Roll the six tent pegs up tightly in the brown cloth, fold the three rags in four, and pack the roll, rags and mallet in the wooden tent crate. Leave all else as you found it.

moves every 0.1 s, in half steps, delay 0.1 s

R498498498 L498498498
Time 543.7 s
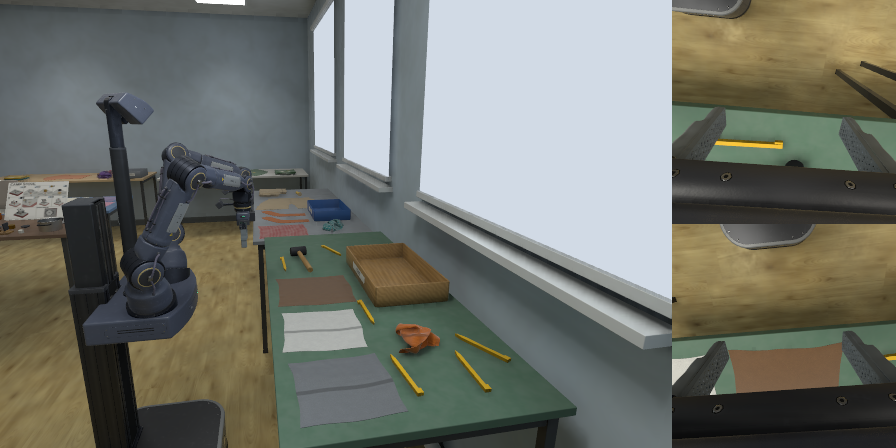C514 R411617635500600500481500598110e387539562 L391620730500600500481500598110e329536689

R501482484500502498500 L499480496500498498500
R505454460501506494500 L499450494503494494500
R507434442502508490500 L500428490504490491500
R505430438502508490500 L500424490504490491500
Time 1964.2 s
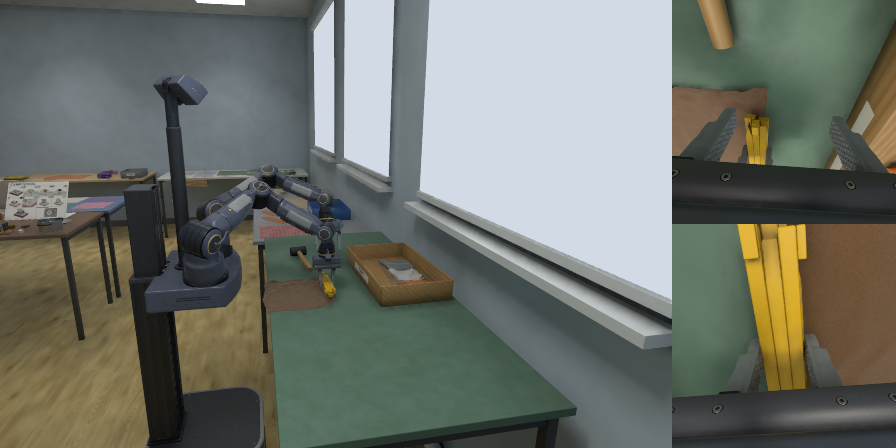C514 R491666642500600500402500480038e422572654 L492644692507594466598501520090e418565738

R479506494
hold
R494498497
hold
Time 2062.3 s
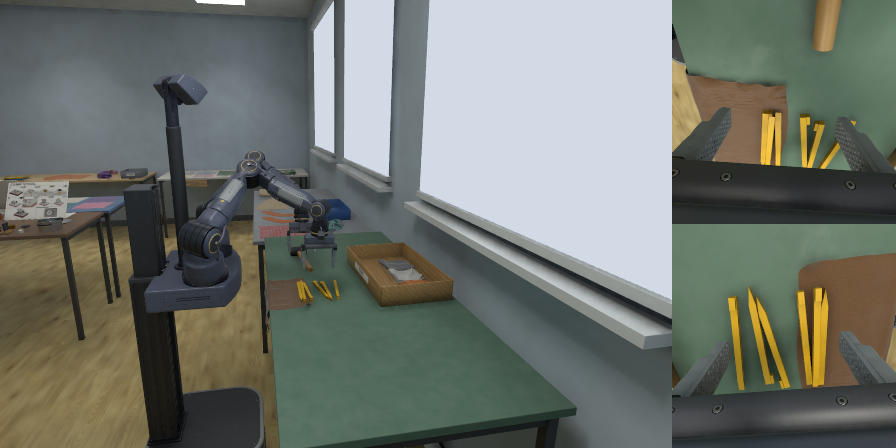C514 R486638624497600500402497479105e417550644 L465641684504595470598502520100e404548738

hold
R500498498 L499498496500500498500
hold
L498498498
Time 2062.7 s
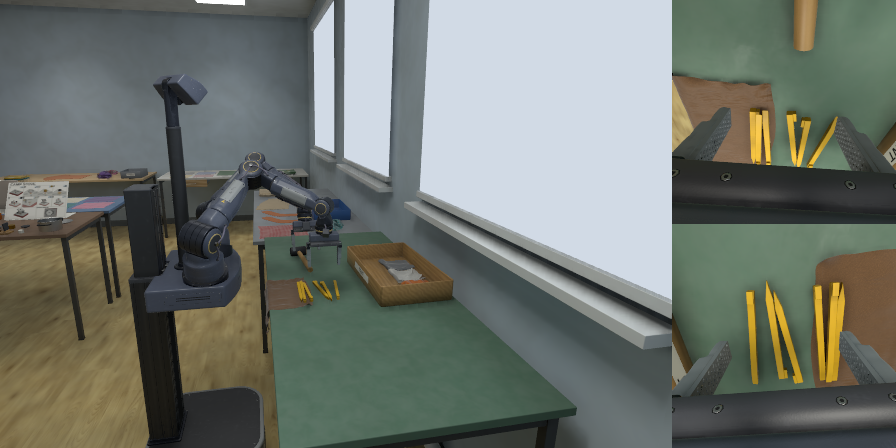C514 R489637626500600500402500479105e418551644 L468641685507595468598500520100e404550739

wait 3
L499498496
hold
L499498496
hold
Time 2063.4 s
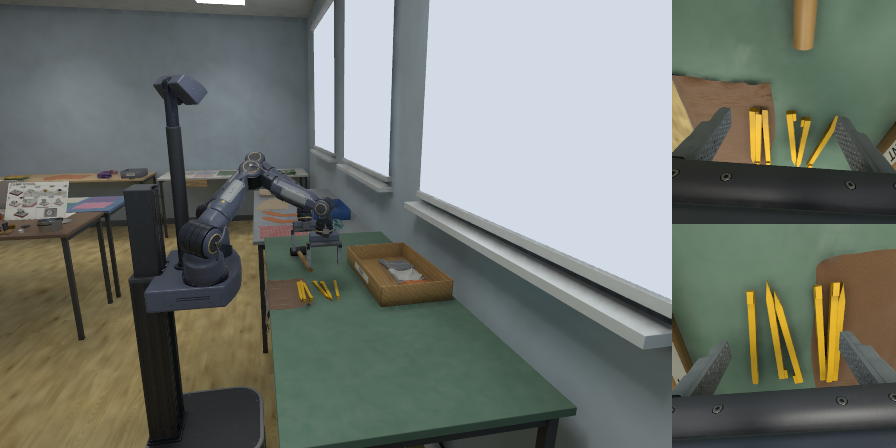C514 R489637626500600500402500479105e418551644 L468641685507595468598500520100e404550739

hold
R492514513500496500485 L498496502498500500500
R487528528500494500471 L497494506
R485534538500492500500 L497494508498500500500
R487532536500492500460e490524521 L497496508498500500500
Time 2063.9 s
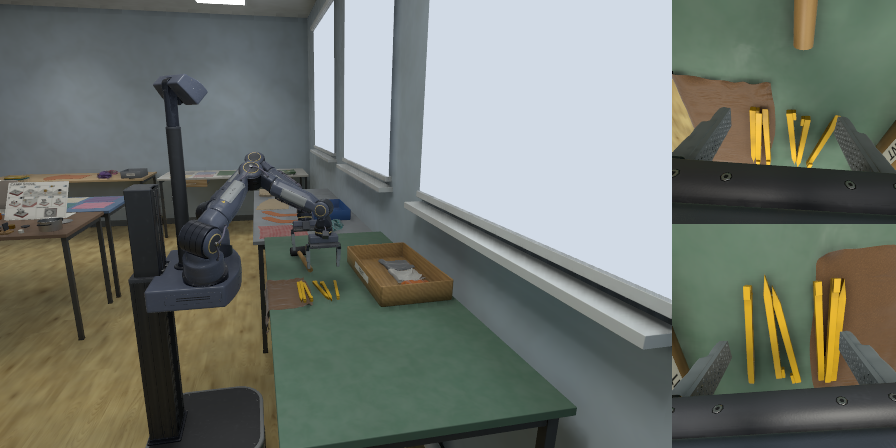C514 R488640629500600500403500477105e417552646 L468640686507594467598500520100e403550740

R485534536500490500460e490524521 L497496506498500500500
R485534536500492498460e490522519 L497496506496500499500
R485534538502492498467e491520517 L497494506
R485534538502492500466 L495494505498500500500
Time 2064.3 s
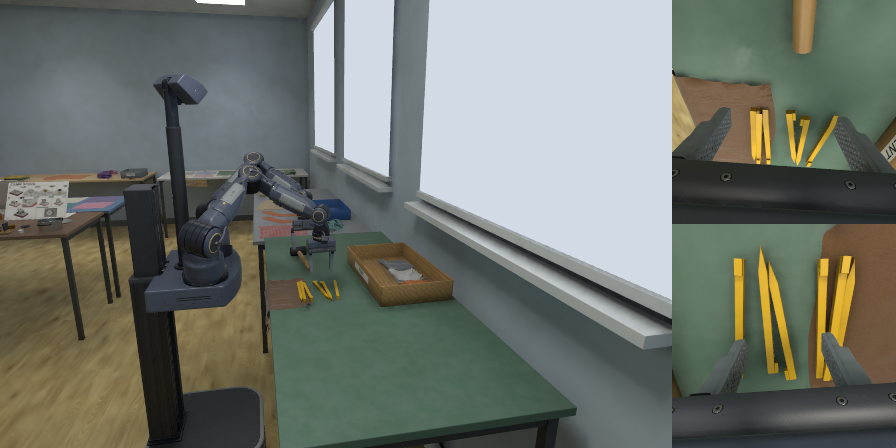C514 R485648637500600499404500471065e415557650 L468640687507594466598500520100e401550741

R485532536500492500500 L497494506498500500500
R486534534500492500472 L497496506498500500500
R488536532500492500500 L497496508498500500500
R489540526500494500500 L497496506496500499500
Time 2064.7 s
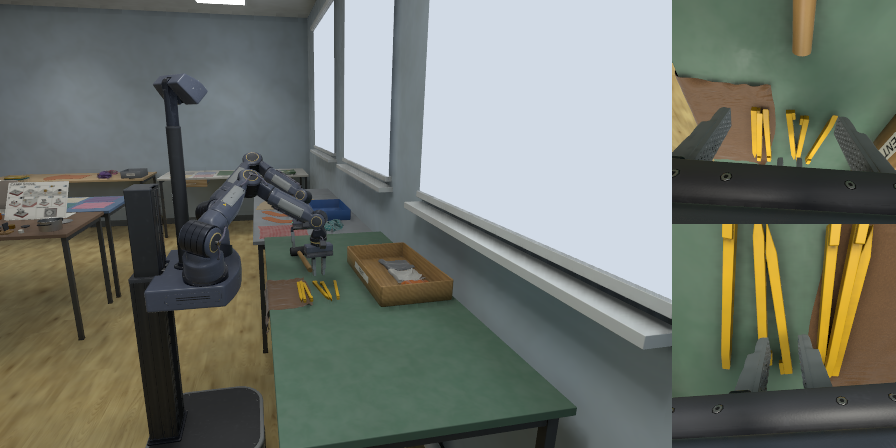C514 R483655645500600500406500466020e413561653 L467639689507593464598500520100e400550742

R491544515 L497494506
R495544505 L497494506498500500500
R498530500
hold
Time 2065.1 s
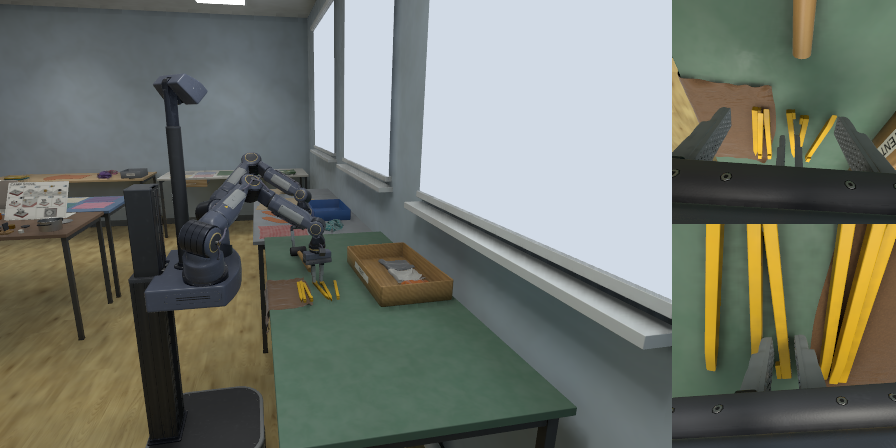C514 R481665649500600499407499463020e414567655 L467638691508592462598500520100e398551744

hold
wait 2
R498500498
R498504498502498498500
R500508498
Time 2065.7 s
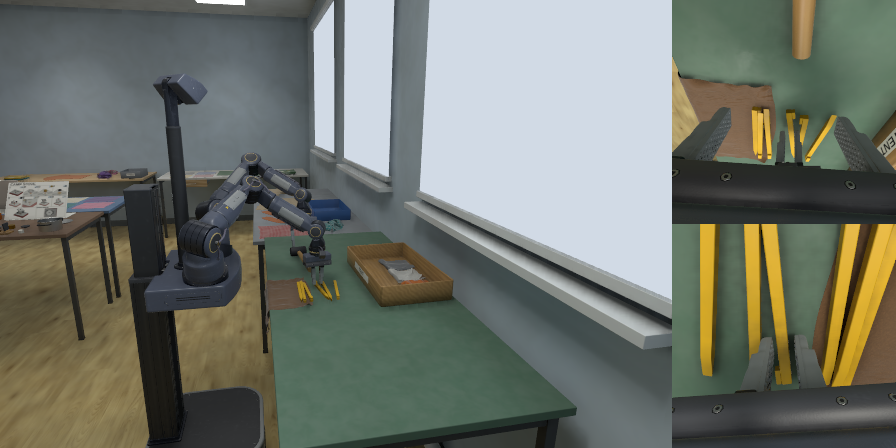C514 R481666649500600500407500463020e414567655 L467638691508592462598500520100e398551744

R500510500
R498510500
R498510500
R498510498
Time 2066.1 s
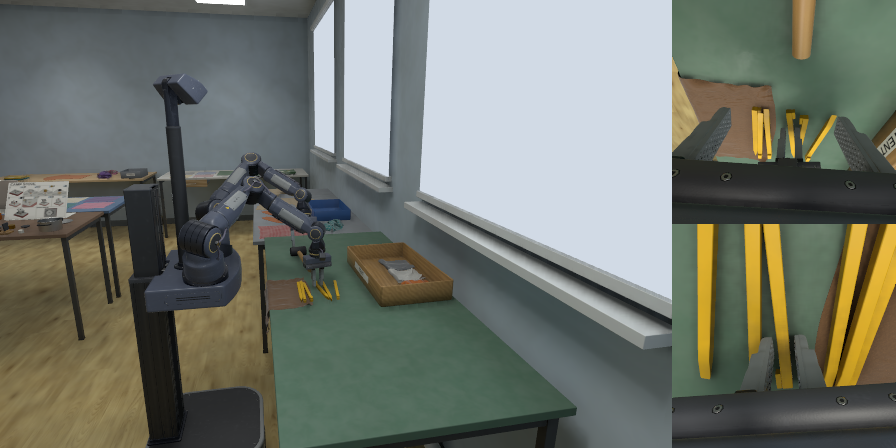C514 R481668650500600500407500462020e415568656 L467638691508592462598500520100e398551744

R498508498
hold
hold
R500498498500500500496
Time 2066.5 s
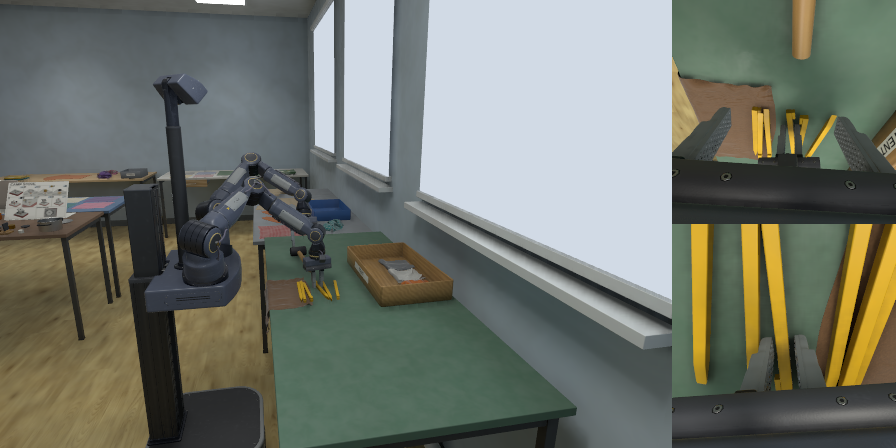C514 R481670650500600500407500462020e415569656 L467638691508592462598500520100e398551744

hold
hold
R498498498500500500495
hold
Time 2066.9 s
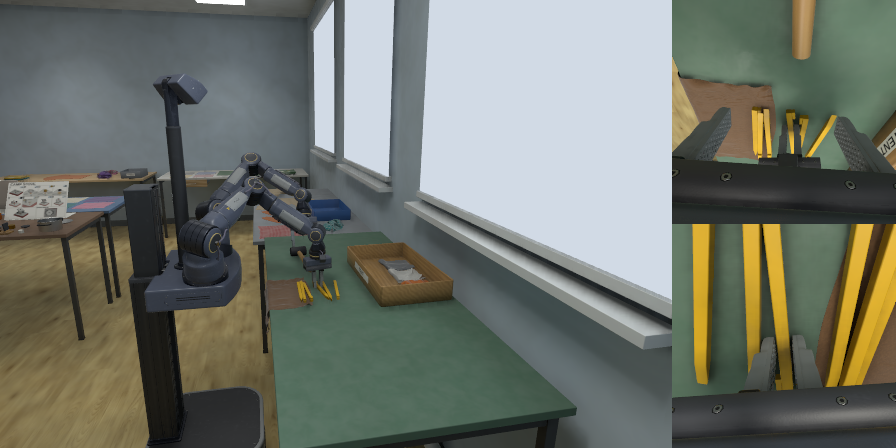C514 R481670650500600500407500462012e415569656 L467638691508592462598500520100e398551744

R500498498500500500497
hold
R500498498500500500497
R498498498500500500497
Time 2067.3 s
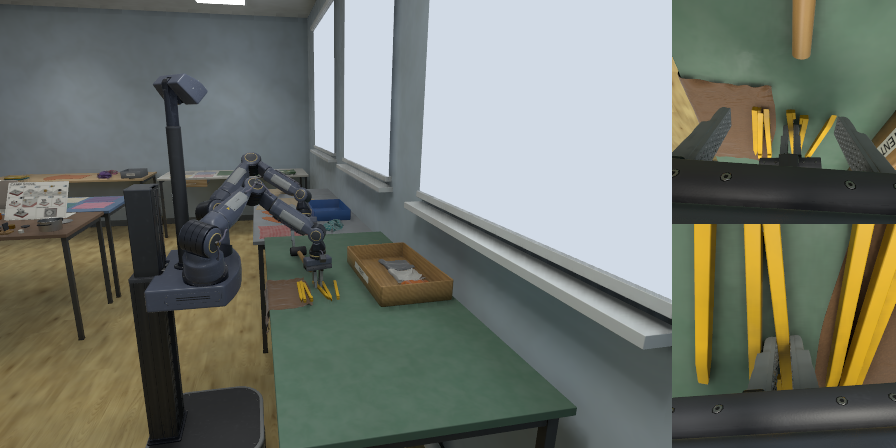C514 R482670650500600500407500462011e415569656 L467638691508592462598500520100e398551744

R498498498500500498497
R498498498500500498497
R498498500500500500497
R498498500500500500497
R498500498500500500497
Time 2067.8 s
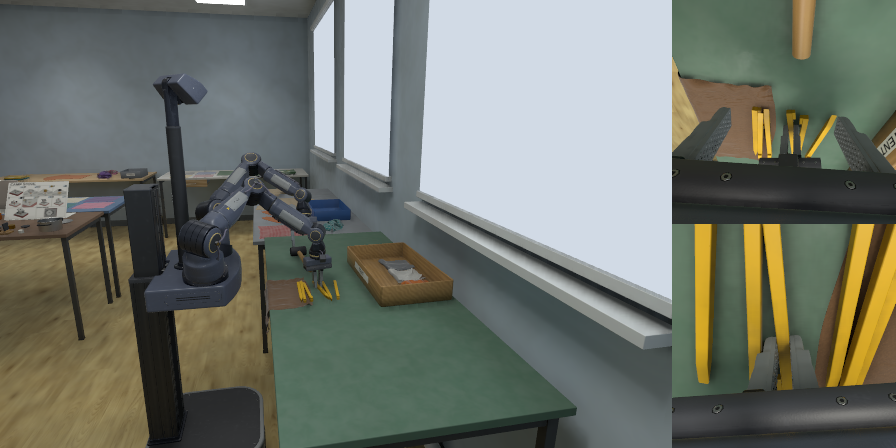C514 R482670650500600500407500462011e415569656 L467638691508592462598500520100e398551744

R498500498502500500497
R498498498502500500497
R498498498500500500504
hold
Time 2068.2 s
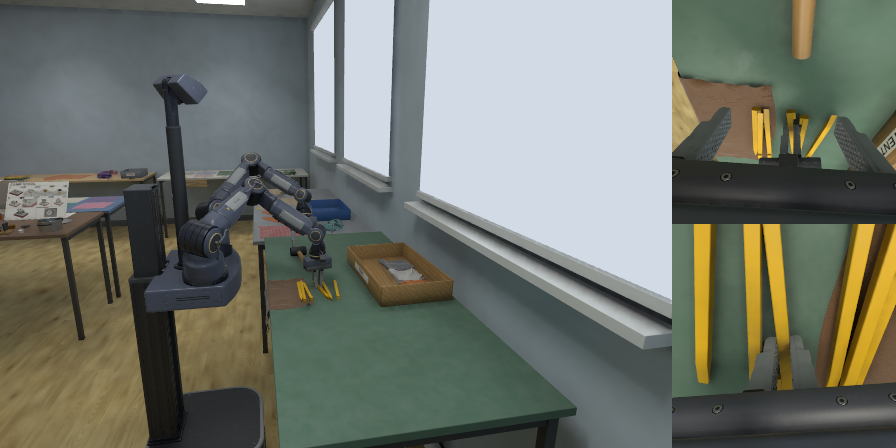C514 R482670650500600501407500462011e415569656 L467638691508592462598500520100e398551744

hold
R500480498
R503464496
R509460498500502500500
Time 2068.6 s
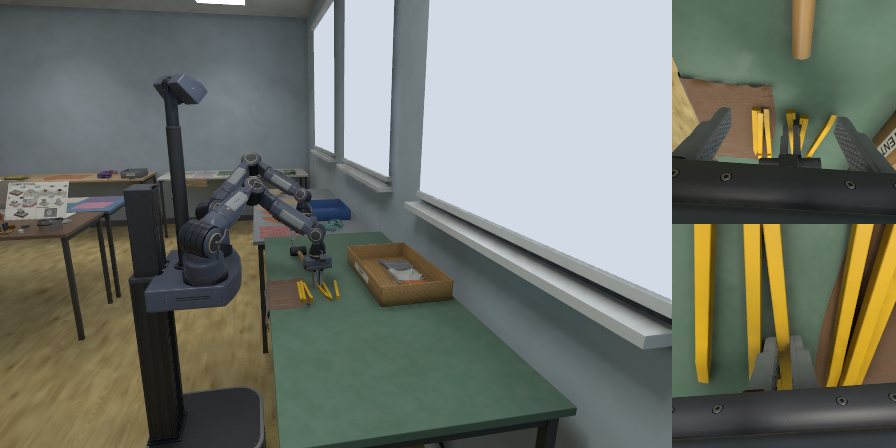C514 R482669650500600500407500462011e415568655 L467638691508592462598500520100e398551744

R516472501500506500500
R530480501500510500500
R538490503500512500500
R542494504500512500500
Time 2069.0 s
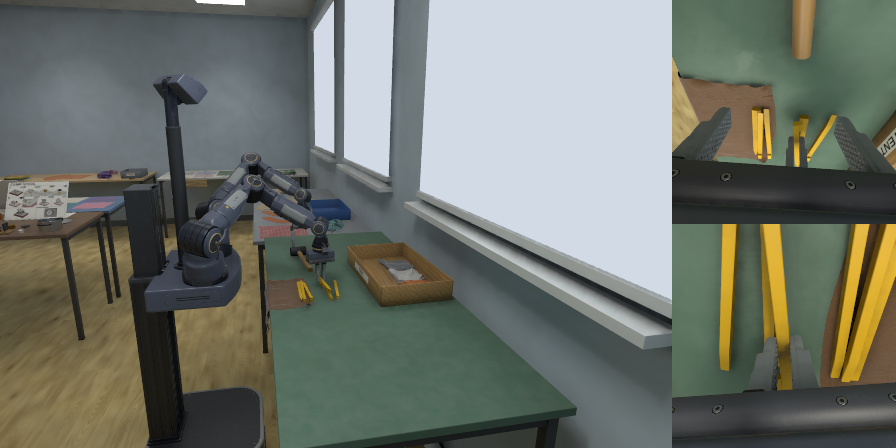C514 R486662650500600500406500466011e416567654 L467638691508592462598500520100e398551744

R542494504500512500500
R542498504500514500500
R540502503500512498500
R542504504500512498500
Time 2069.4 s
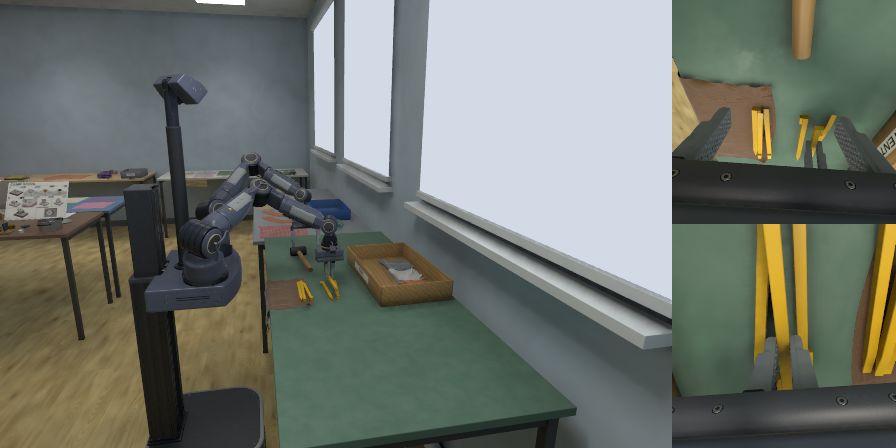C514 R495661651500600500403500475011e423570652 L467638691508592462598500520100e398551744

R542504504502512500500
R540508503502512500500
R536510505500510498500
R522522502500506498500
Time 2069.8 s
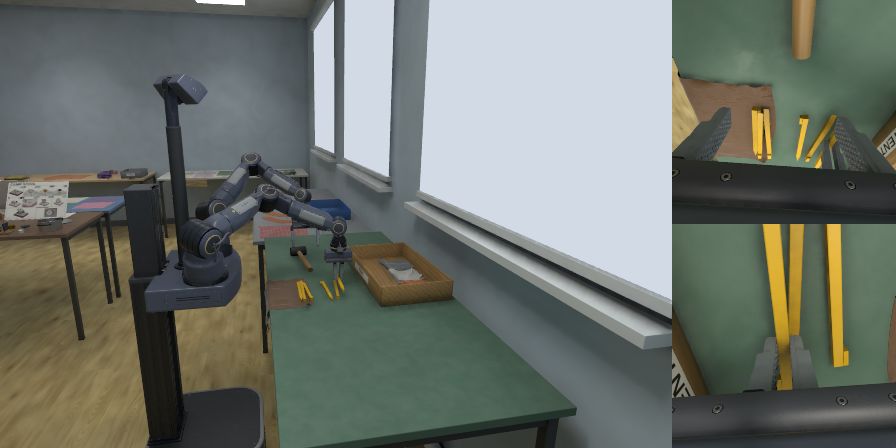C514 R504663653500600500401500484011e431576650 L467638691508592462598500520100e398551744

R508532499
R498524498
hold
hold
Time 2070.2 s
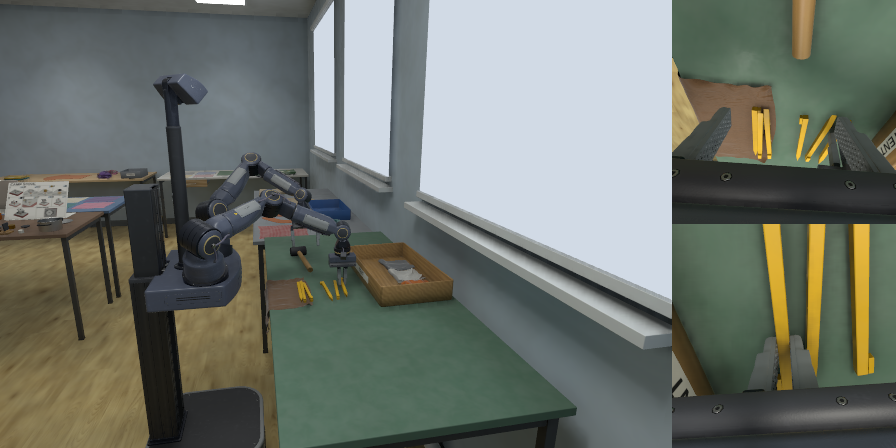C514 R507668653500600500401500486011e434580649 L467638691508592462598500520100e398551744

hold
hold
R498500498
R498502498
R498504498500500502500
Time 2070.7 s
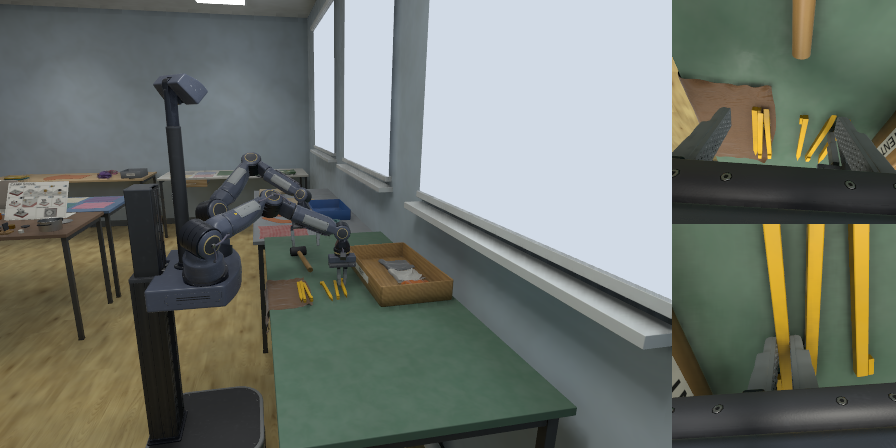C514 R507668653500600500401500486011e434580649 L467638691508592462598500520100e398551744

R500504498
R498504498
R498504498
hold
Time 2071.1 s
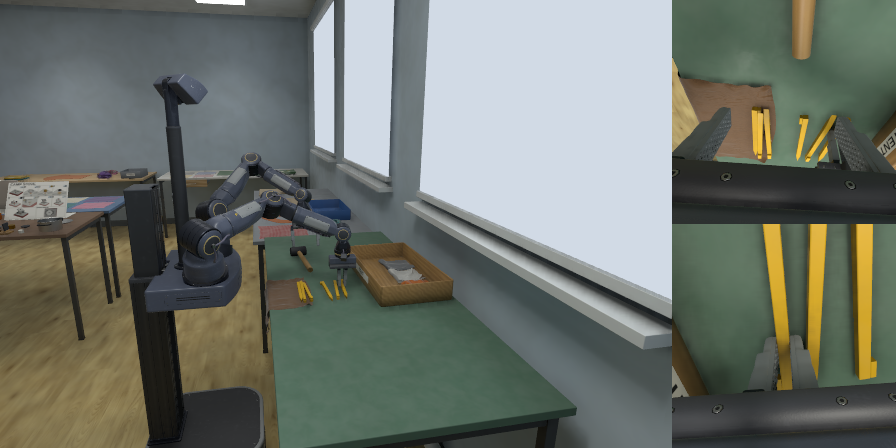C514 R507670653499600500401499486011e435581648 L467638691508592462598500520100e398551744

hold
R498496498
hold
hold
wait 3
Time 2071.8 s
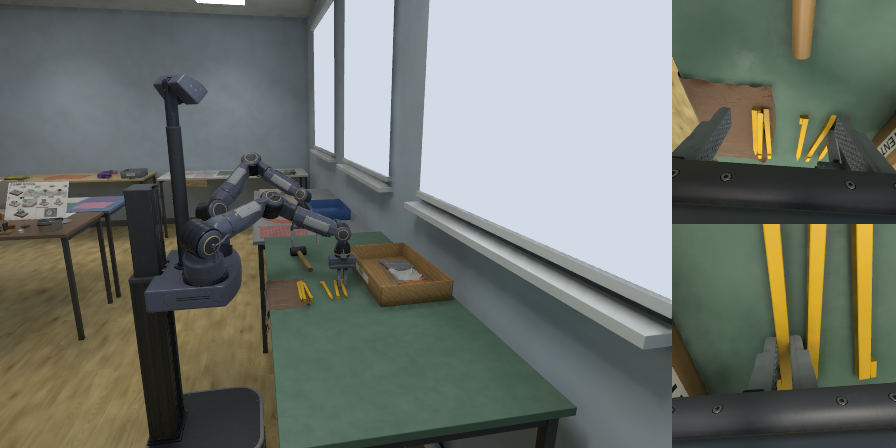C514 R507670653500600500401500486011e435581648 L467638691508592462598500520100e398551744

R500498498500500500510
R500498498500500500507
R500498498
hold
R498496498
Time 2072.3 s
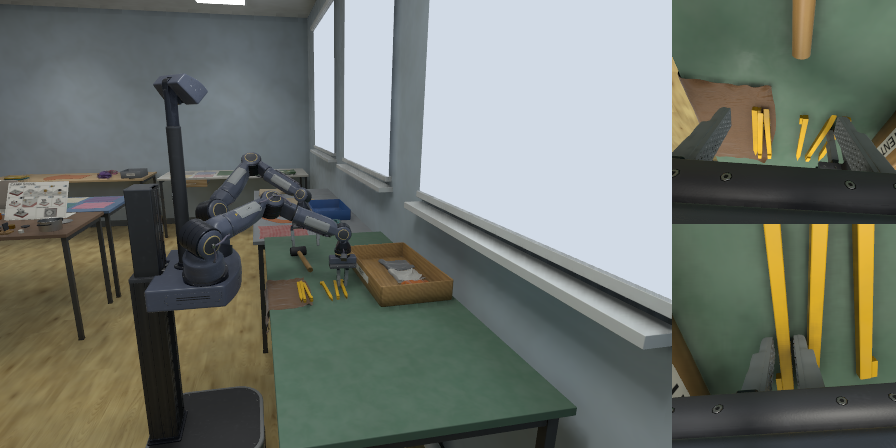C514 R507670653499600500401499486018e435581648 L467638691508592462598500520100e398551744

R498492498
R498480500
R498474500
R498482498
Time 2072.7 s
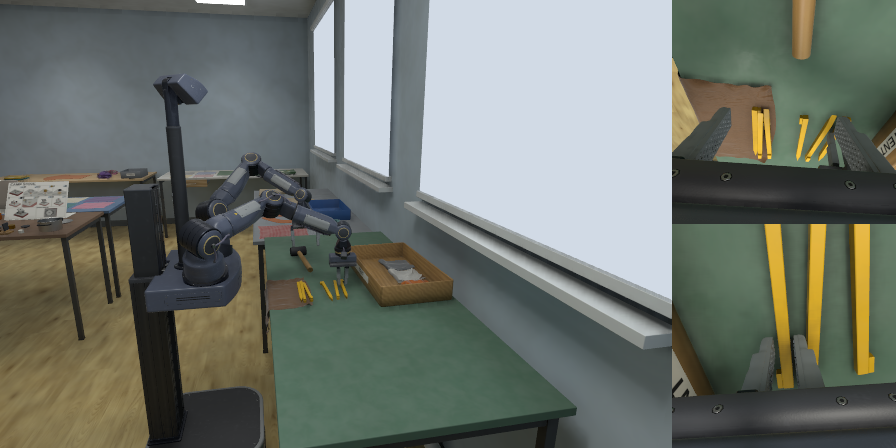C514 R507667653500600500401500486018e435580648 L467638691508592462598500520100e398551744

hold
R498498498
hold
R498496498500500500515
R492490488
R486484479500498498531
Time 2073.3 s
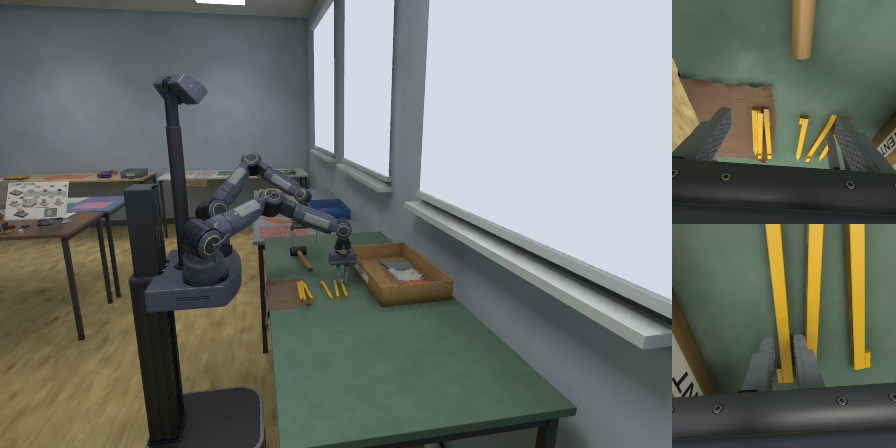C514 R507666653499600500401499486018e434579648 L467638691508592462598500520100e398551744

R480480474500496498500
R480482474500496500538
R481488470500496500500
R481494470500496500535
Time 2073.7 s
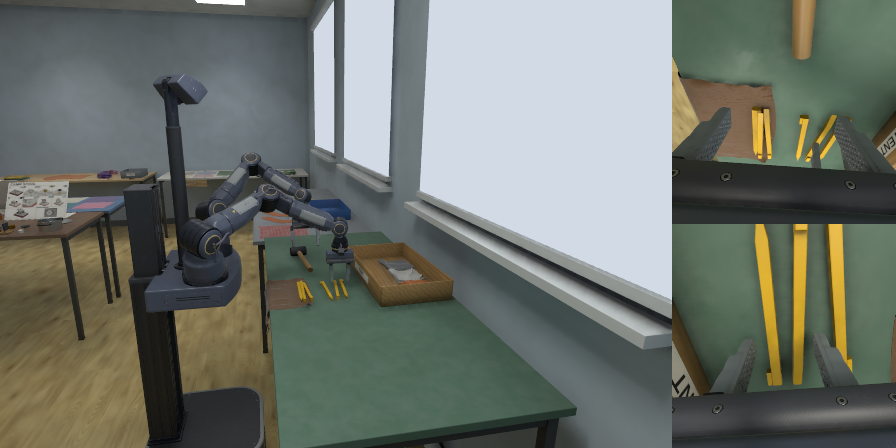C514 R504662649500600500401500484063e431574649 L467638691508592462598500520100e398551744

R479498470
R481498472500498500500
R487500481
hold
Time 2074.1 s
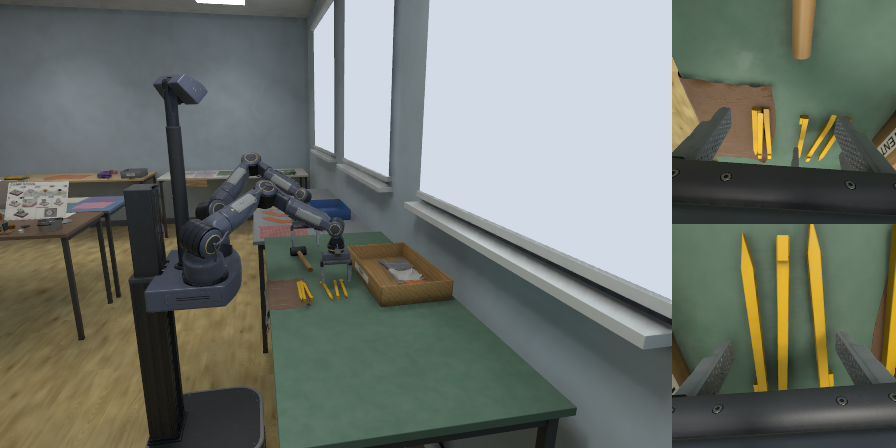C514 R500662643500600500402500482098e429570649 L467638691508592462598500520100e398551744

hold
hold
R499508496
R501518494
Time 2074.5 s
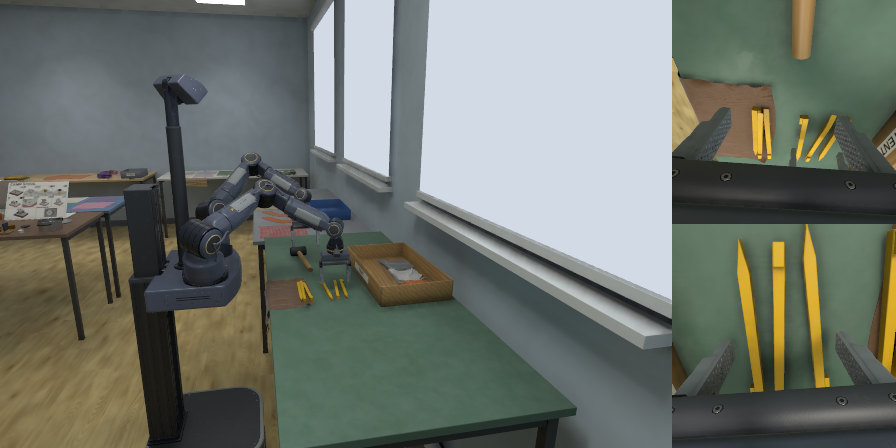C514 R500662642500600500402500482098e429570649 L467638691508592462598500520100e398551744

R501524494
R501526496502500500494
R501524496
R501522496
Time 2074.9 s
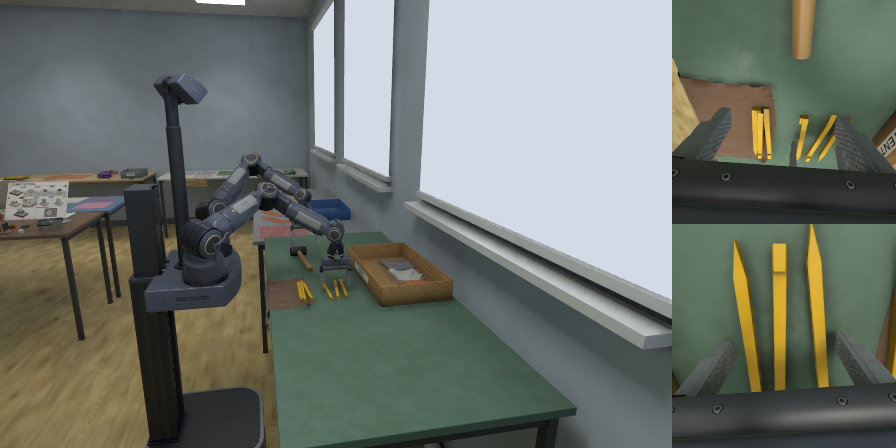C514 R500667641500600500402500482098e430573649 L467638691508592462598500520100e398551744

R500514498
hold
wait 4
R500498500500500500495
hold
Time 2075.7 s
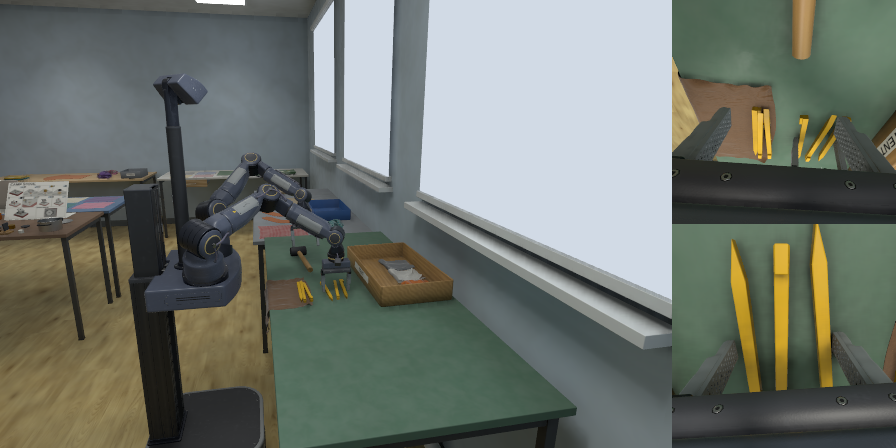C514 R501670641500600501402500482092e432575649 L467638691508592462598500520100e398551744

R502498500
R502498500498500500500
R504498503
R503498505500500498495
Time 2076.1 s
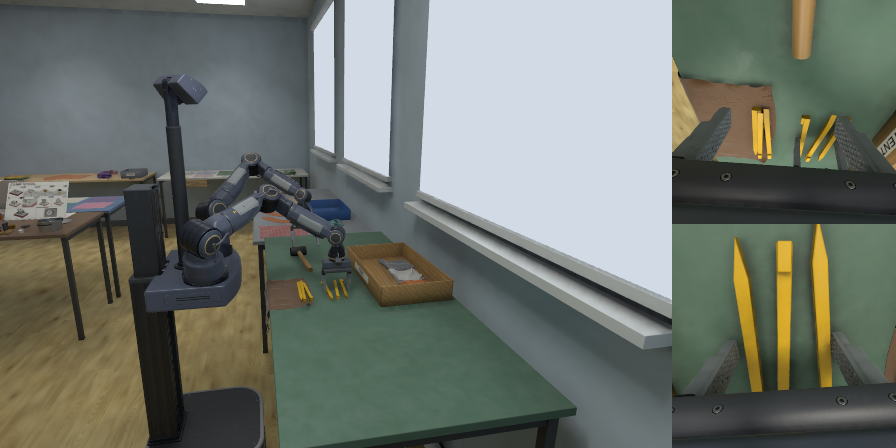C514 R501670642500600500402500482087e432575649 L467638691508592462598500520100e398551744

R503498505
R501498504500500500495
R502500502
R502500502500500500495
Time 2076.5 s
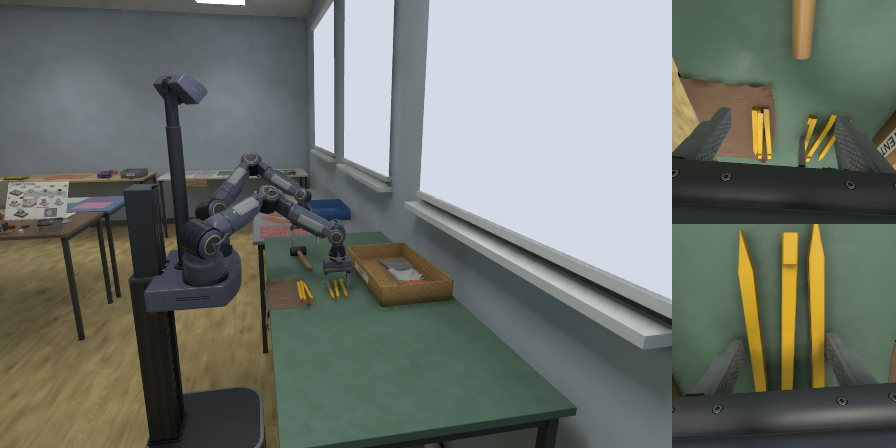C514 R502670643500600499402500482077e432576649 L467638691508592462598500520100e398551744

R502498502
R502498500502500500495
hold
R496498497500500500495
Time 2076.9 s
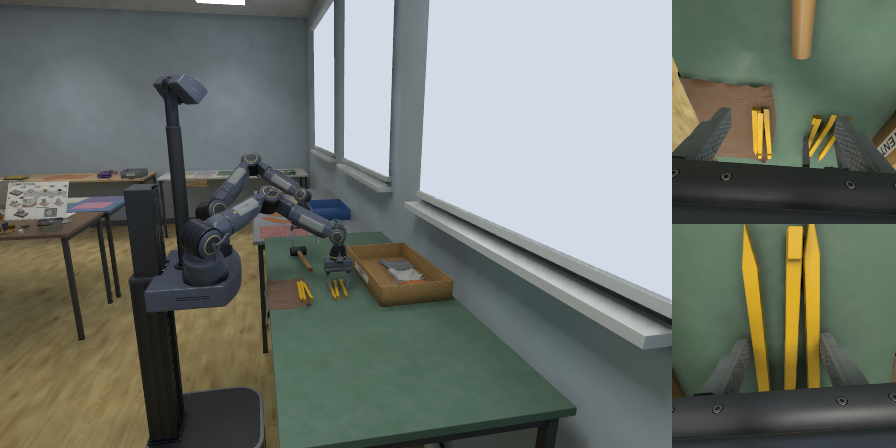C514 R503670644500600500402500482067e432576649 L467638691508592462598500520100e398551744

R494498499
R492498499500500500495
hold
R494498497500500498495
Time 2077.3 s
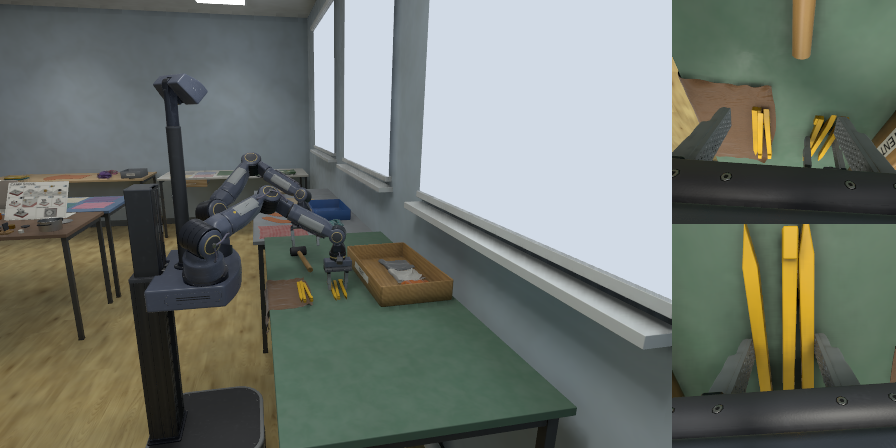C514 R502670644500600500402500482057e432576649 L467638691508592462598500520100e398551744

hold
R494498497500500500495
R494500497
R494500497500500500495
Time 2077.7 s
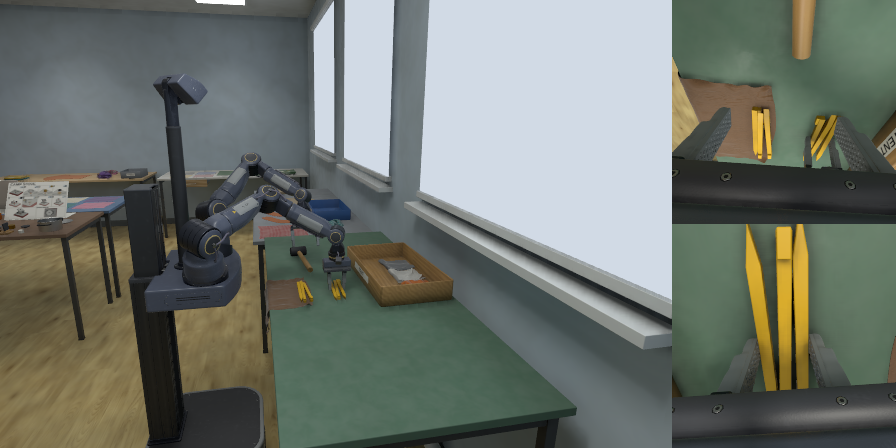C514 R501670644500600500402500482047e431576649 L467638691508592462598500520100e398551744

hold
R498498498500500500495
hold
R498498498500500500495
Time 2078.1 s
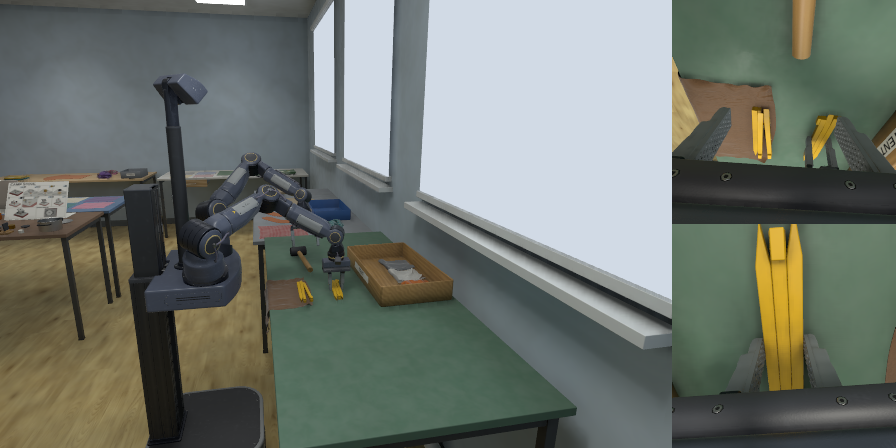C514 R501670644500600499402500482037e431576650 L467638691508592462598500520100e398551744

hold
hold
hold
R498498498502500500495
hold
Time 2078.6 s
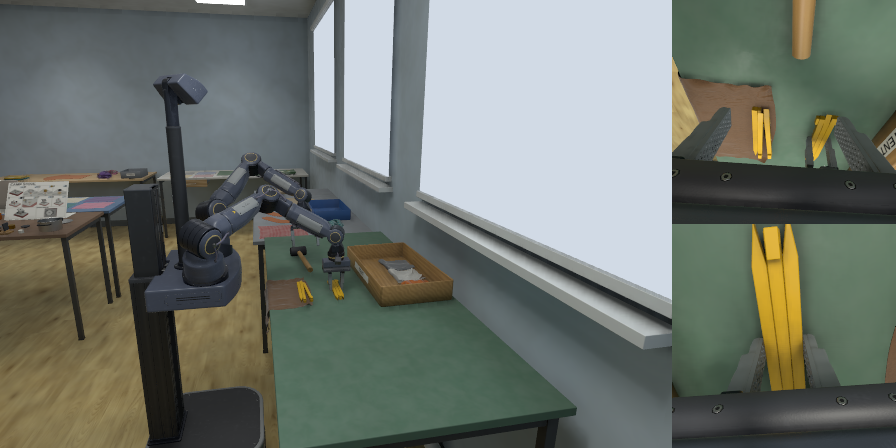C514 R501670644500600499402500482035e431576650 L467638691508592462598500520100e398551744

hold
hold
R496482497
R491464496500498500500
R485456495
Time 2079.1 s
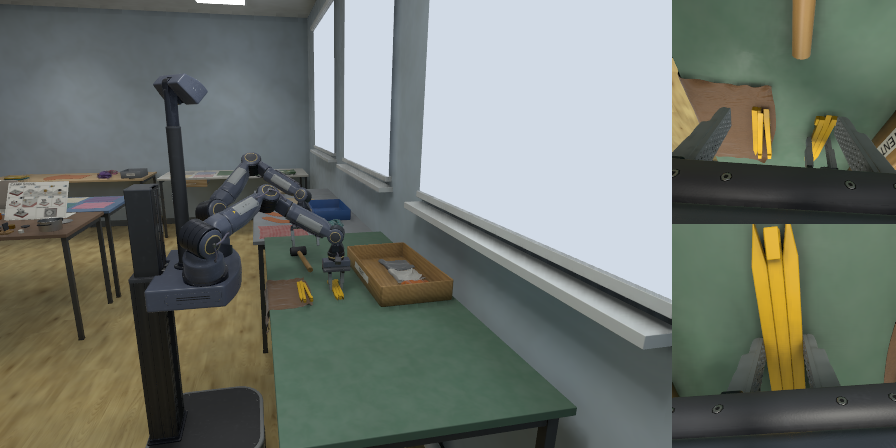C514 R501669644500600500402500482035e431575649 L467638691508592462598500520100e398551744

R477464494
R469476492
R459490490
R455496490
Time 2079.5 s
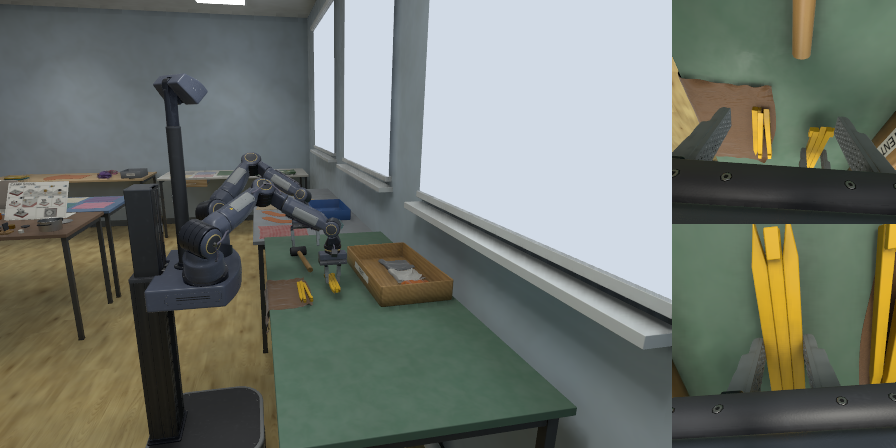C514 R496662643500600500402500481035e426569650 L467638691508592462598500520100e398551744

R455498490
R455498492
R455498492
R455496492
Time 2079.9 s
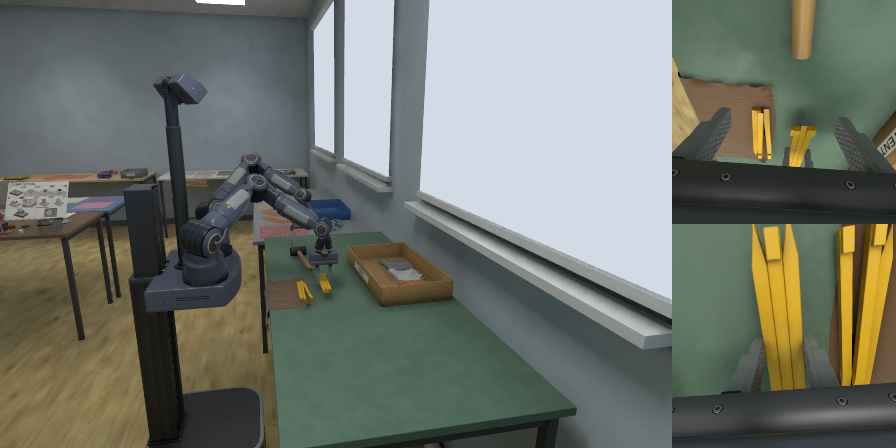C514 R487661641500600500402500481035e419565652 L467638691507592462598500520100e398551744

R453496489
R455496490
R455498490
R455498490
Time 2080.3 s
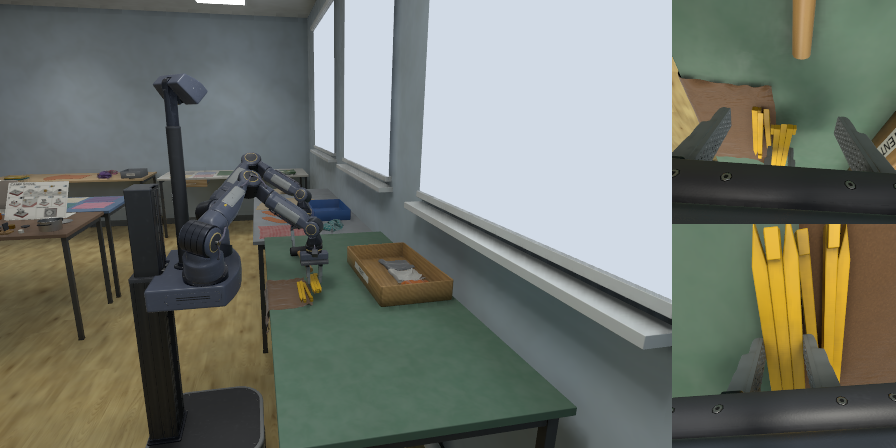C514 R478661640500600500402500481035e412561653 L467638691508592462598500520100e398551744

R455496490
R453496491500498500500e467490504
R455498492e467492504
R455498490e469490502
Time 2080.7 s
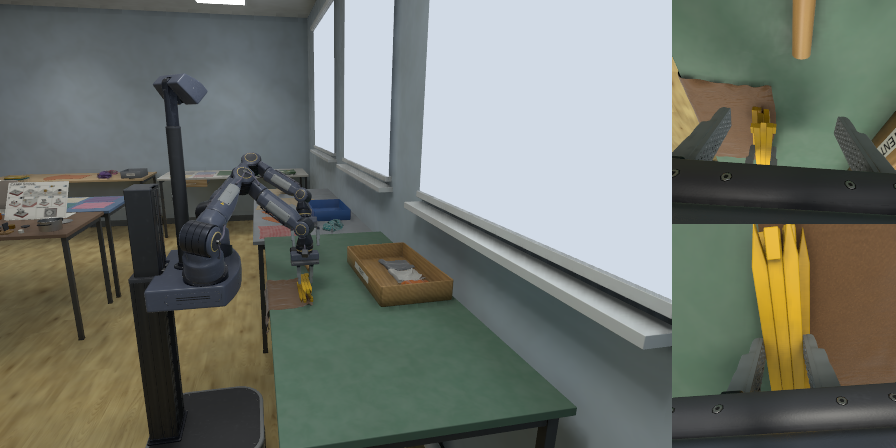C514 R468661638500600500402500480035e405558654 L467638691507592462598500520100e398551744

R457498490e471488501
R457502490e471490501
R455506490e474494499
R455508490500498500500e474494499
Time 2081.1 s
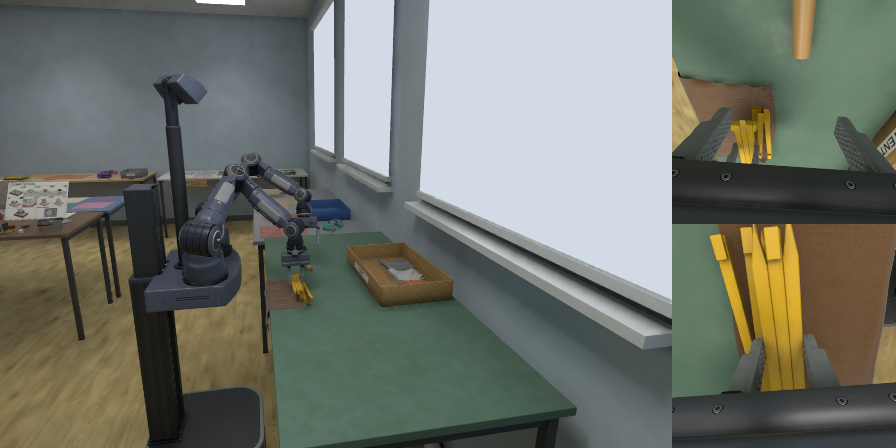C514 R459661636500600500402500480035e398555654 L467638691507592462598500520100e398551744

R457508492e476494500
R461516493e483500503
R471524493e493508505
R483518495
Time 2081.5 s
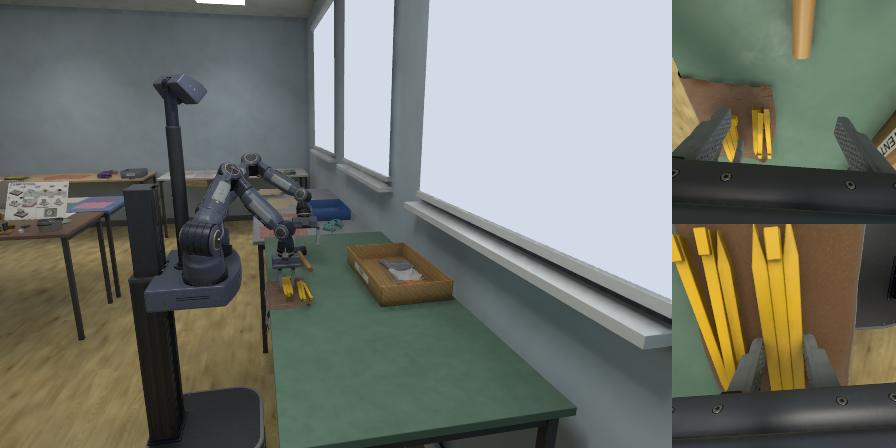C514 R450663635501600500402501479035e393554654 L467638691508592462598500520100e398551744

hold
hold
hold
hold
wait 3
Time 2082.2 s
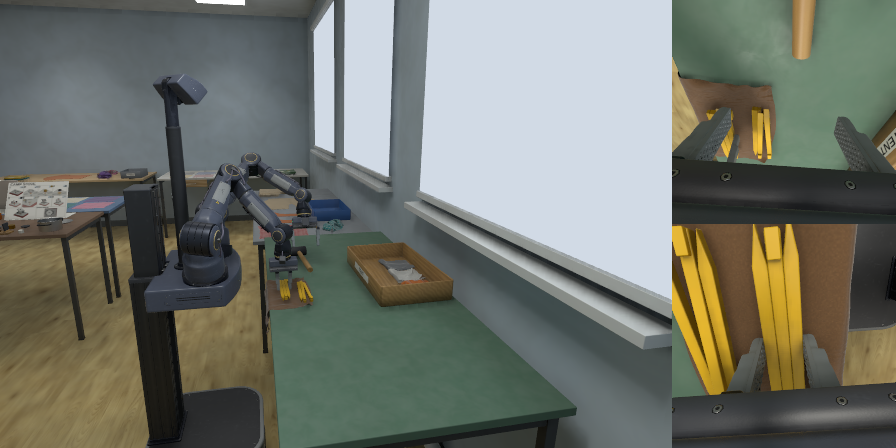C514 R448666635500600500402500479035e393555655 L467638691508592462598500520100e398551744

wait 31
R498502498
R498506498
R500510498
R500510498
R498508498
